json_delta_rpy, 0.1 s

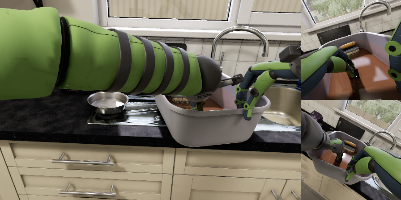R 590 -501 122, 15 17 -98, 97 18 18, 7, tips 15 27 147, 23 49 144, 5 50 144. L 682 -415 53, 29 -27 -92, -95 -17 -25, 0, tips 15 -36 146, 24 -49 144, 7 -51 143. Camera 164 -273 335, 91 2 -42, 3 -100 3

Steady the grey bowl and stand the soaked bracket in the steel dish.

{"right": {"grip": 0.00}}
